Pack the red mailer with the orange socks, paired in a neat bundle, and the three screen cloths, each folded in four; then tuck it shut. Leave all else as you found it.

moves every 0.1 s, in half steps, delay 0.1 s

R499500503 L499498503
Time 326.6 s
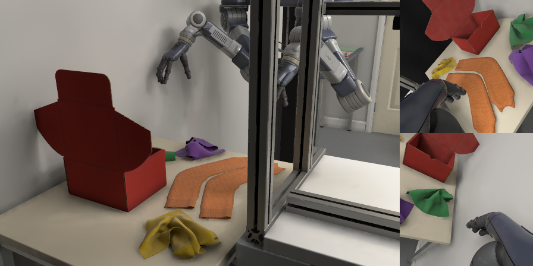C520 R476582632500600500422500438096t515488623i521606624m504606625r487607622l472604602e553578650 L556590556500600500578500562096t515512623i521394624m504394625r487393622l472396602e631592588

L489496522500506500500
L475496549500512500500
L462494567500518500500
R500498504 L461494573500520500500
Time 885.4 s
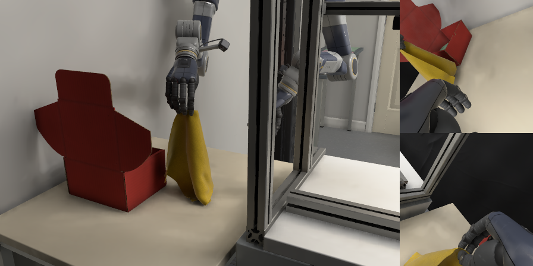C520 R492575504499598483489483402000t516542622i521556625m505556625r487552622l472554609e495562609 L548604537500600500598500521040t515481624i521426625m504426626r488425622l472424609e622568598

hold
hold
hold
hold
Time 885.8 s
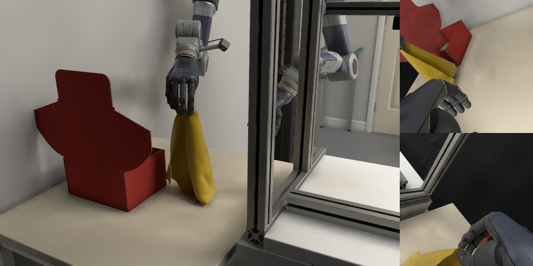C520 R492575504499598483489483402000t516542622i521556625m505556625r487552622l472554609e495562609 L548604537500600500598500521040t515481624i521426625m504426626r488425622l472424609e622568598

hold
hold
hold
hold
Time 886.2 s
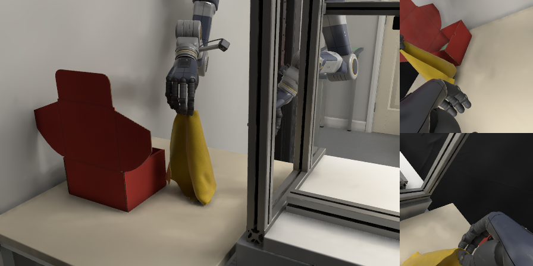C520 R492575504499598483489483402000t516542622i521556625m505556625r487552622l472554609e495562609 L548604537500600500598500521040t515481624i521426625m504426626r488425622l472424609e622568598

hold
hold
hold
hold
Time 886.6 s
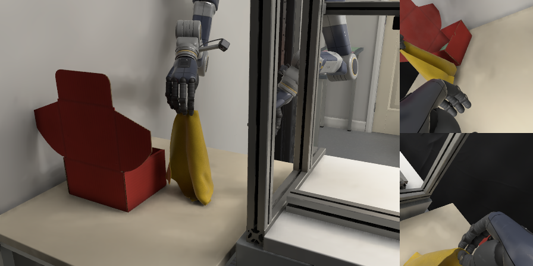C520 R492575504499598483489483402000t516542622i521556625m505556625r487552622l472554609e495562609 L548604537500600500598500521040t515481624i521426625m504426626r488425622l472424609e622568598

hold
hold
hold
hold
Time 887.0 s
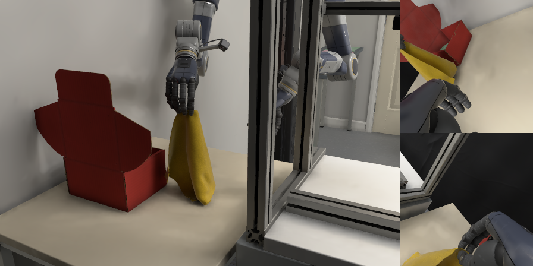C520 R492575504499598483489483402000t516542622i521556625m505556625r487552622l472554609e495562609 L548604537500600500598500521040t515481624i521426625m504426626r488425622l472424609e622568598

hold
hold
hold
hold
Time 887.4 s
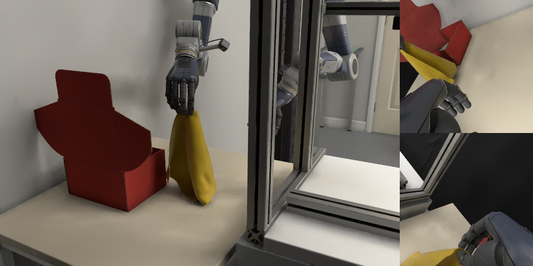C520 R492575504499598483489483402000t516542622i521556625m505556625r487552622l472554609e495562609 L548604537500600500598500521040t515481624i521426625m504426626r488425622l472424609e622568598

hold
hold
hold
hold
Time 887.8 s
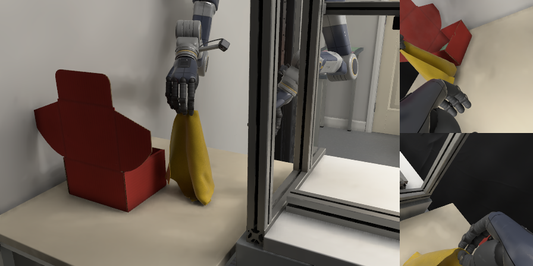C520 R492575504499598483489483402000t516542622i521556625m505556625r487552622l472554609e495562609 L548604537500600500598500521040t515481624i521426625m504426626r488425622l472424609e622568598

hold
R501490506501504502500 L499496503507490505500l500499500
R503480510502508503500 L498492501518480511500i500499500m500499500r500499500
R504476511503510505500 L499490498521476513500
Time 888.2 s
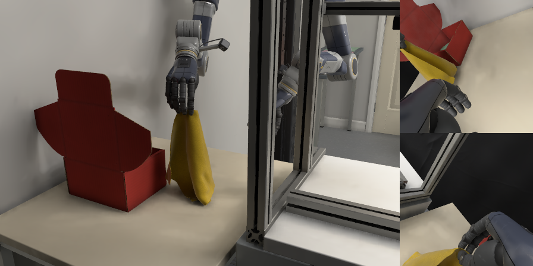C520 R492575504498599483488483402000t516542622i521556625m505556625r487552622l472554609e495562608 L547604537498600502597501524040t515481624i521426625m504426626r488425622l472423609e622568598

R504476511503510505500 L499490498520476514500t500501500
R503476510503510505500 L497492499520476514500
R503478510502510503500 L498492501521478513500l500499500
R504478511502508503500 L498490501521478513500
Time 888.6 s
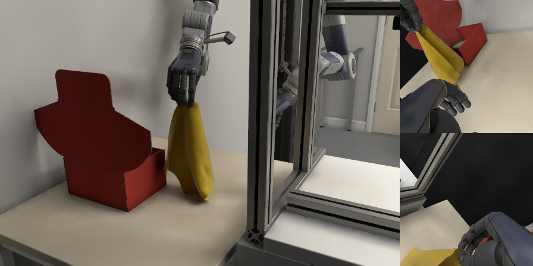C520 R493570506493599485481484403000t516542622i521556625m505556625r487552622l472554609e496561607 L547602537486598516591506541041t515481624i521425625m504425626r488424622l472423609e621568600

R502476512503508505500 L497490499520476514500i500499500m500499500r500499500
R501476511503510505500 L498492501519476513500
R503478510502510503500 L498492501520476512500t501501500l500499500
R503478510504510503500 L500492500521476513500
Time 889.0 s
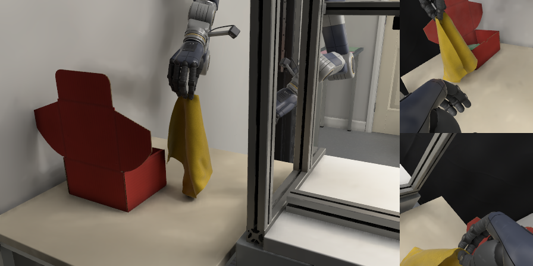C520 R493565508489599488475485404000t516542622i521556625m505556625r487552622l472554609e496560605 L545600537472592527581507558042t515482624i521424625m504424626r488424622l472422610e621568601

R503476510505510504500 L498494501520478514500t500501500r500499500
R503476510503510505500 L498494501520478514500
R502478512503510505500 L498492501521476513500i500499500m500499500
R502478512502508503500 L499492503521476513500
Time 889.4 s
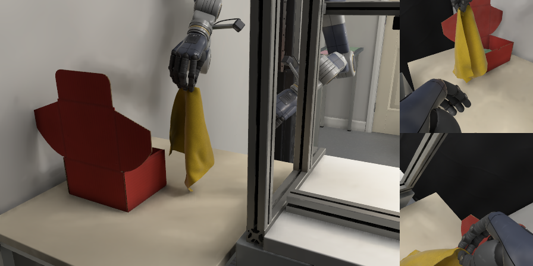C520 R494560510485598491468487406000t516542622i521556625m505556625r487552622l472554609e497558601 L545598537458584535569505572043t515483624i521424625m504424626r488423622l472421610e623567604

R503478510502508503500 L499492503519476513500t500501500l500499500
R500482509505510504500 L495492503513476515500
R500486509504510503500 L492494502506474519500r500499500
R502488508502510503500 L492496502502474520500
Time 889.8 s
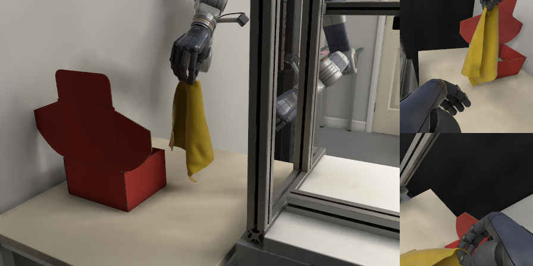C520 R494556511482598494462488408000t516542622i521556625m505556625r487552622l472554609e498556598 L543596537443573537555501584045t515483624i521423625m504423626r488423622l472421610e626565607

R502490508502510503500 L491494505502474520500t500501500i500499500m500499500
R499490507504510503500 L490494506503474521500
R501488506504508503500 L489496504503474521500l500499500
R501488506504508503500 L490496503502474520500
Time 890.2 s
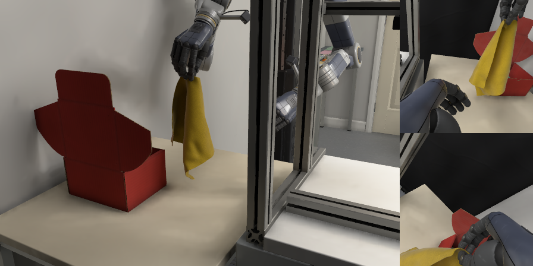C520 R494554513480598498455489411000t516542622i521556625m505556625r487552622l472554609e498555596 L541595537426562526537506593046t515484624i521423625m504422626r487422622l472420610e631561614

R501488506501510502500 L490496503502474520500r500499500e513484515
R500490509501510502500 L489496504502474520500
R500490509504510503500 L490496506504474519500t500501500i500499500
R500490509504510503500 L490496506504474519500
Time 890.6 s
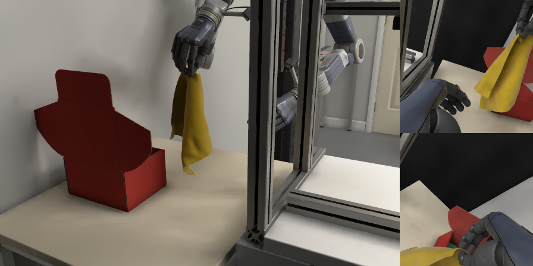C520 R494552514478598501450489414000t516542622i521556625m505556625r487552622l472554609e499553594 L538594536414550511517508598047t515484624i521422625m504422626r487421622l472420610e633558618

R501488506502510503500 L490498506504474519500
R501488506502508503500 L490498506503474521500
R500488509504508503500 L487494505503474521500m500499500r500499500l501499500
R499488510504510503500 L487494505502474520500
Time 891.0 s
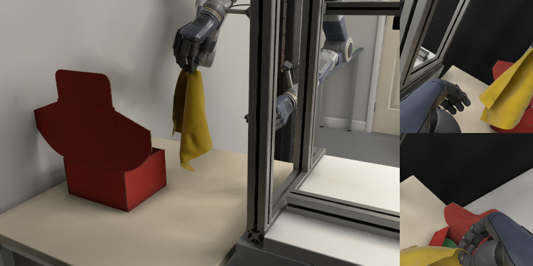C520 R495550515476597505444490418000t516542622i521556625m505556625r487552622l472554609e500551591 L536593537407536494496506600048t515485624i521422625m504422626r487421622l472420610e623557628

R499490507501510502500 L489494504501476518500
R502494503501506502500 L494496501500486512500e462494519
L498498501500496504500e516504491
Le534508483
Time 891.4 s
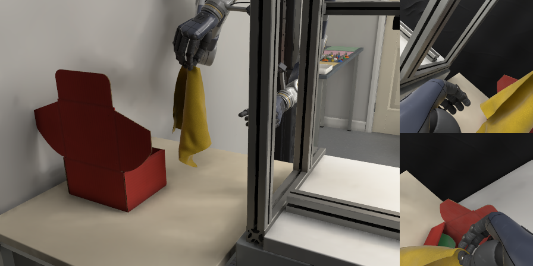C520 R494548516475596508439491421000t516542622i521556625m505556625r487552622l472554609e501549589 L533591536405525479479503598048t515485624i521422625m504421626r487420622l473419610e607554638

Le531506485
L503498501e528506484
R498496505500502500500 L497498502500494504500t500501500i500499500e497500502
R499492507501506502500 L491498505502484512500
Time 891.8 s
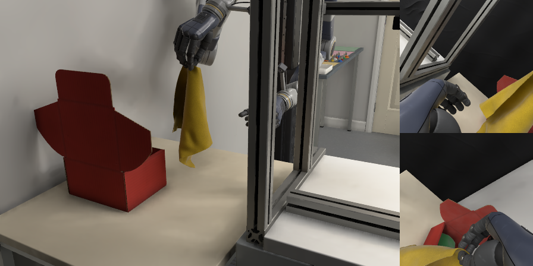C520 R495548516475596508439491421000t516542622i521556625m505556625r487552622l472554609e501549589 L533591536405524479479503598048t515485624i521422625m504421626r487420622l473419610e614555635

R499492507501506502500 L490496503502482512500
L495496503499490507500
R499498503 L499498503
hold
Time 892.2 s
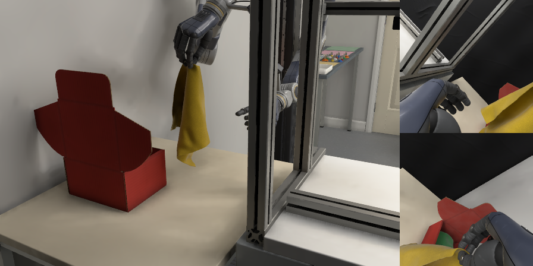C520 R494547517474596510436491423000t516542622i521556625m505556625r487552622l472554609e502548588 L532591536406518470470500595049t515486624i521421625m504421626r487420622l473419610e605553639

hold
hold
hold
hold
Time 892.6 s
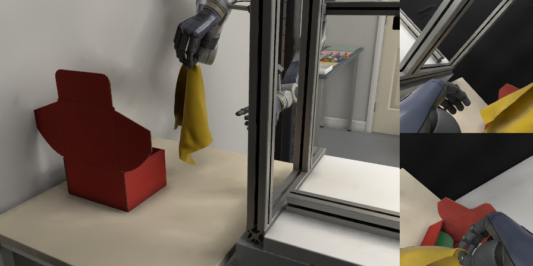C520 R494547517474596510436491423000t516542622i521556625m505556625r487552622l472554609e501548588 L532591536406518470470500595049t515486624i521421625m504421626r487420622l473419610e605553639

hold
hold
hold
hold
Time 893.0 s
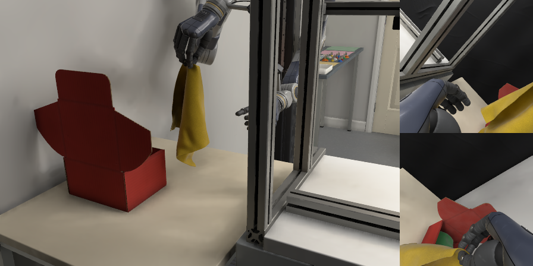C520 R494547517474596510436491423000t516542622i521556625m505556625r487552622l472554609e501548588 L532591536406518470470500595049t515486624i521421625m504421626r487420622l473419610e605553639

hold
hold
hold
hold
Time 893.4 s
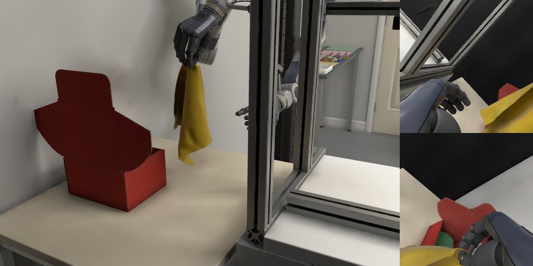C520 R494547517474596510436491423000t516542622i521556625m505556625r487552622l472554609e501548588 L532591536406518470470500595049t515486624i521421625m504421626r487420622l473419610e605553639

hold
hold
hold
hold
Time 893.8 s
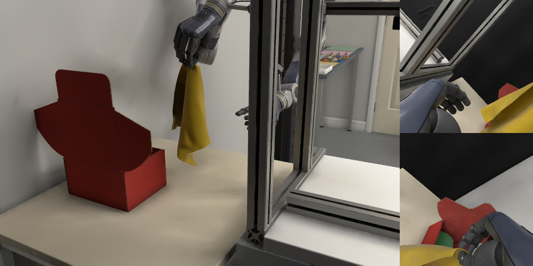C520 R494547517474596510436491423000t516542622i521556625m505556625r487552622l472554609e501548588 L532591536406518470470500595049t515486624i521421625m504421626r487420622l473419610e605553639

hold
hold
hold
hold
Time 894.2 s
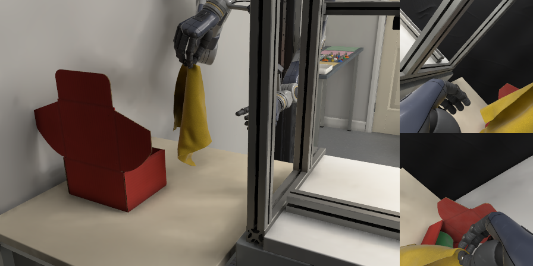C520 R494547517474596510436491423000t516542622i521556625m505556625r487552622l472554609e501548588 L532591536406518470470500595049t515486624i521421625m504421626r487420622l473419610e605553639

hold
hold
hold
hold
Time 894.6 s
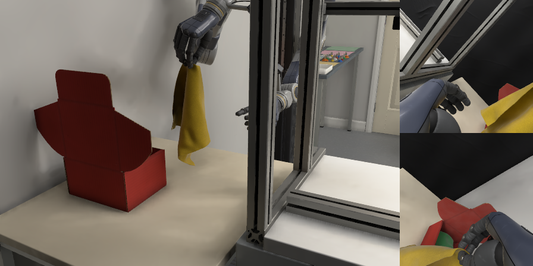C520 R494547517474596510436491423000t516542622i521556625m505556625r487552622l472554609e501548588 L532591536406518470470500595049t515486624i521421625m504421626r487420622l473419610e605553639

hold
hold
hold
hold
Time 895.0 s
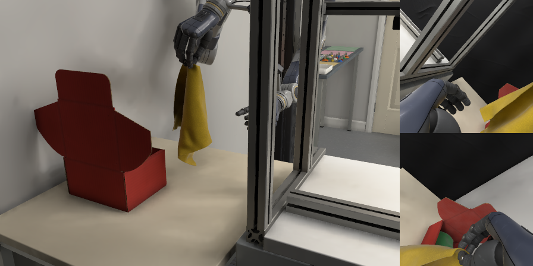C520 R494547517474596510436491423000t516542622i521556625m505556625r487552622l472554609e501548588 L532591536406518470470500595049t515486624i521421625m504421626r487420622l473419610e605553639

hold
hold
hold
hold
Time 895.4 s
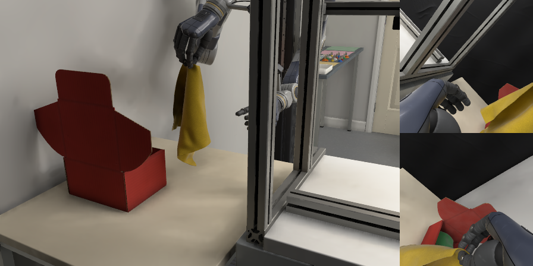C520 R494547517474596510436491423000t516542622i521556625m505556625r487552622l472554609e501548588 L532591536406518470470500595049t515486624i521421625m504421626r487420622l473419610e605553639

hold
hold
hold
hold
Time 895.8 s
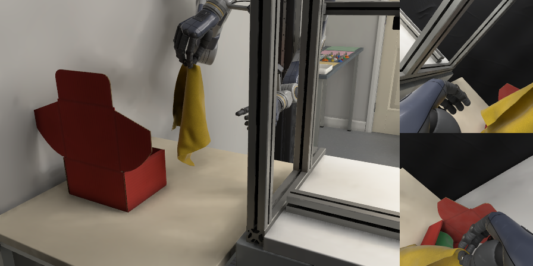C520 R494547517474596510436491423000t516542622i521556625m505556625r487552622l472554609e501548588 L532591536406518470470500595049t515486624i521421625m504421626r487420622l473419610e605553639

hold
hold
hold
hold
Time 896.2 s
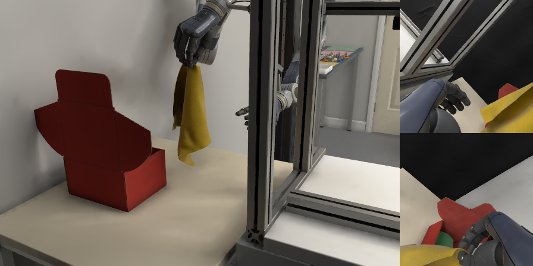C520 R494547517474596510436491423000t516542622i521556625m505556625r487552622l472554609e501548588 L532591536406518470470500595049t515486624i521421625m504421626r487420622l473419610e605553639

hold
hold
hold
hold
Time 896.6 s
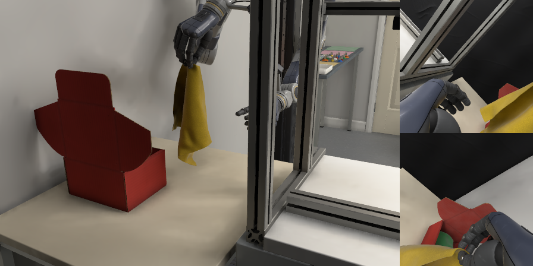C520 R494547517474596510436491423000t516542622i521556625m505556625r487552622l472554609e501548588 L532591536406518470470500595049t515486624i521421625m504421626r487420622l473419610e605553639

hold
hold
hold
hold
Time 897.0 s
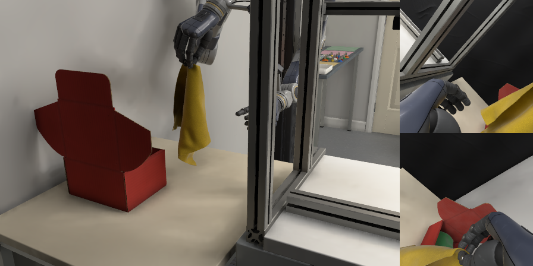C520 R494547517474596510436491423000t516542622i521556625m505556625r487552622l472554609e501548588 L532591536406518470470500595049t515486624i521421625m504421626r487420622l473419610e605553639

hold
hold
hold
hold
hold
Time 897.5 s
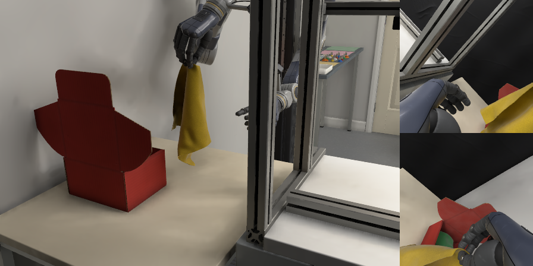C520 R494547517474596510436491423000t516542622i521556625m505556625r487552622l472554609e501548588 L532591536406518470470500595049t515486624i521421625m504421626r487420622l473419610e605553639

hold
R501498502496506500500 L501500497
R503500501491514500500 L500502491502498499500
R504500503489516501500 L500502488
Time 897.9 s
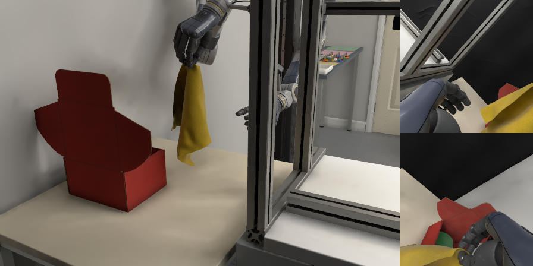C520 R494546517474596509435490425000t516542622i521556625m505556625r487552622l472554609e502548588 L532591536406518470470500595049t515486624i521421625m504421626r487420622l473419610e605554639

R504500503488514502500 L501502490
R503500501488514502500 L500502491499500498500e492506493
R503500501488516502500 L500502491t500499500i500501500r500501500e488504495
R504500503488516502500 L500502491501500497500
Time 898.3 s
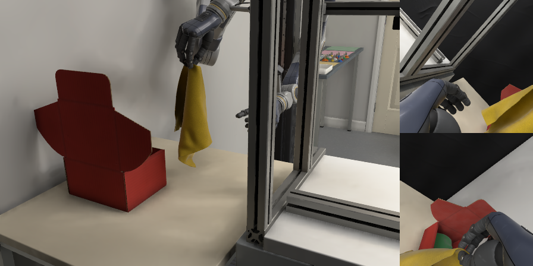C520 R495547516474596503427483434000t515542622i521556625m505556625r487552622l472554609e503549589 L532591533407519469469500595049t515486624i521421625m504421626r487420622l473419610e604555637

R504500503489516501500 L501502490
R503500501489514501500 L500502488
R503498501488514502500 L500502488500498500500m500501500l500501500
R503500501488516502500 L501502490
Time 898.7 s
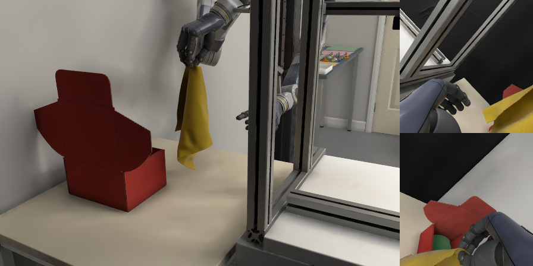C520 R495547516473596498420477445000t515542622i521556625m505556625r487552622l472554609e505550590 L532592530407520469469500595048t515485624i521422625m504421626r487421622l473419610e603556635

R502500503489516501500 L500502491501498497500
R502500503489514501500 L500502491e492506493
R503500501488514502500 L501502490t500499500e490506494
R503500501488516502500 L501502490i500501500e492506493
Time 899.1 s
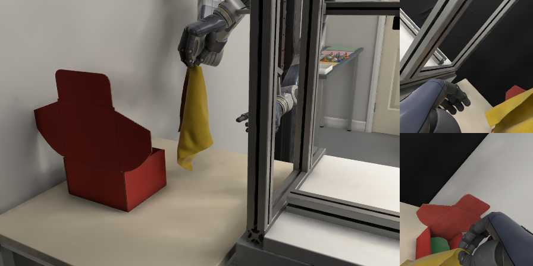C520 R496547516471595493415471456000t515542622i521556625m505556625r487552622l472554609e506550590 L532593528408521468467500595048t515485624i521422625m504422626r487421622l473419610e602557634

R503500501489516501500 L500502491501500497500e493506492
R504500503489514501500 L500502491e493506492
R504500503488514502500 L500502488t500499500m500501500r500501500e492506491
R504500503488516502500 L501502490e496506489
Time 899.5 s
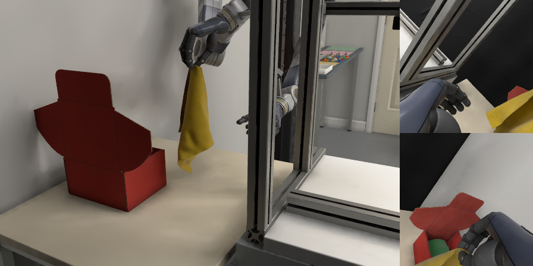C520 R496547515469594488411467469000t515542622i521556625m505556625r487552622l472554609e508550589 L532594525408522468467500595047t515484624i521422625m504422626r487421622l473419610e600559633

R503500501489516501500e523500501 L500502491499498498500e499506489
R503500501489514501500e531502503 L500502491e501508490
R504500503488514502500e532502505 L501502490l500501500e500508488
R503500501488516502500e530500504 L501502490502500499500i500501500e500508488
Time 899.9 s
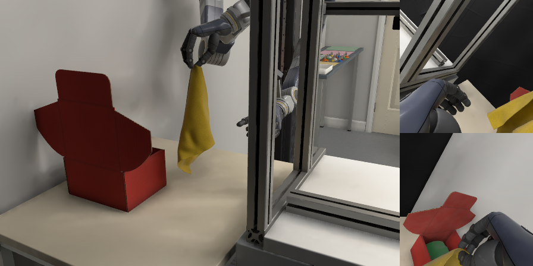C520 R497548515466593484409463482000t515542622i521556625m505556625r487552622l472554609e512550590 L532595522408523467467500594046t515484624i521422625m504423626r487422622l473419610e600560631

R503500501488516502500e529498502 L501502490
R503500501488514502500e529498502 L500502491501500497500
R503500501489514501500 L500502491
Re516498500 L500500496
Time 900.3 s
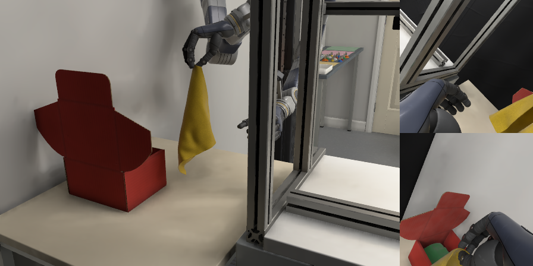C520 R497548514462590479408461497000t515542622i521556625m505556625r487552622l472554609e519550591 L532595520409524468466500594045t515483624i521423625m504423626r487422622l473420610e600561628

R500498504498504501500
R500498504
hold
hold
